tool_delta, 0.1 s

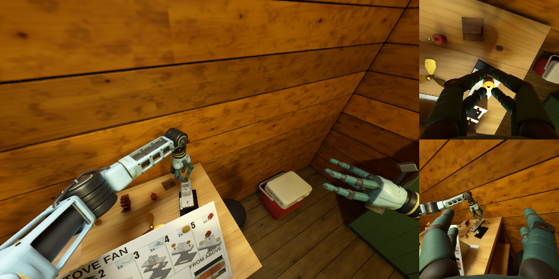R 353 343 275, -76 7 65, 62 37 69, 112, tips 19 -66 131, 19 66 131, -19 66 131, -19 -66 131. L -128 573 453, 0 100 0, 75 0 66, 6, tips 19 11 132, 19 -11 131, -19 -12 132, -19 11 131. Base. Camera 712, 0 62 78, 100 0 0

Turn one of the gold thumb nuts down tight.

R500500500500500500500 L497489507500500428501t500500500i500500500m500500500r500500500 B500500500
